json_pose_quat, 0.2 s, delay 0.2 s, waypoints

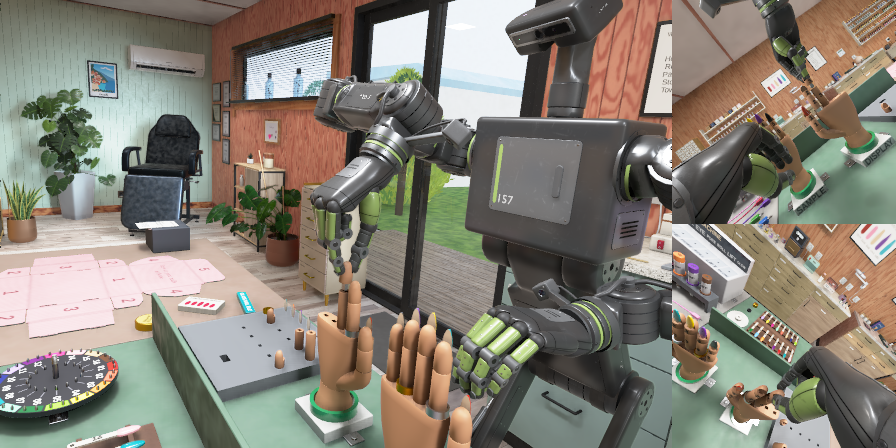R 533 28 1050, 0 0 -100, 100 -2 0, 0, tips 15 35 124, 16 55 126, 7 45 63, -10 42 56, -22 42 51. L 451 177 940, 63 -19 -75, -72 21 -66, 8, tips 15 -36 124, 21 -58 125, 4 -58 125, -12 -58 122, -28 -60 109. Camera 858 461 1218, -57 -80 -21, -82 57 6
{"right": {"position": [0.533, 0.028, 1.050], "rotation": [0.002, -0.716, -0.699, 0.000], "gripper": 0.000, "thumb": [0.015, 0.035, 0.124], "index": [0.016, 0.055, 0.126], "middle": [0.007, 0.045, 0.063], "ring": [-0.010, 0.042, 0.056], "little": [-0.022, 0.042, 0.051]}, "left": {"position": [0.451, 0.177, 0.940], "rotation": [0.210, -0.560, 0.749, -0.285], "gripper": 0.008, "thumb": [0.015, -0.036, 0.124], "index": [0.021, -0.058, 0.125], "middle": [0.004, -0.058, 0.125], "ring": [-0.012, -0.058, 0.122], "little": [-0.028, -0.060, 0.109]}}

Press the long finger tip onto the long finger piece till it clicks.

{"right": {"position": [0.534, 0.028, 1.044], "rotation": [0.006, -0.716, -0.699, 0.002], "thumb": [0.016, 0.043, 0.122], "index": [0.018, 0.048, 0.122], "little": [-0.021, 0.041, 0.052]}, "left": {"rotation": [0.207, -0.562, 0.751, -0.278], "thumb": [0.015, -0.035, 0.124], "index": [0.021, -0.059, 0.125], "middle": [0.004, -0.058, 0.126], "ring": [-0.012, -0.059, 0.122]}}
